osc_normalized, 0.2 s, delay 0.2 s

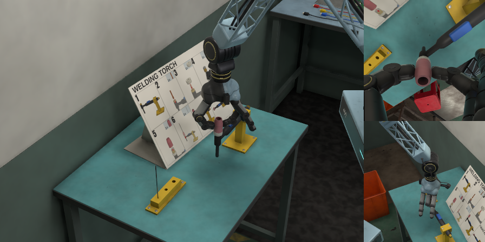R 536 -137 175, 0 0 -100, -96 -29 0, 23, tips 0 -26 158, 30 97 176, 0 20 159, -30 101 174. Camera 631 1297 1196, 1 -82 -57, -100 -1 0

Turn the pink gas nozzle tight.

[0.001, -0.003, 0.005, 0.000, 0.001, 0.016, 0.77, 0.000, -0.045, 0.019, 0.000, 0.000, 0.000, 0.000, 0.057, 0.031, 0.000, 0.000, 0.000]
